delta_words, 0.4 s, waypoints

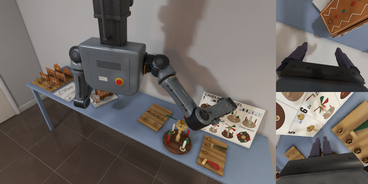R 545 844 778, 1 96 29, 40 26 -88, 13. L -222 755 1260, 14 83 55, -97 0 26, 94. Base. Camera 1755, 2 59 80, 100 -4 0

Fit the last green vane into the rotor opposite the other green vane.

R right 49 down 6 near 81 tipaway 6 cw 28 tipleft 8 L left 1 tipnear 1 B500500500
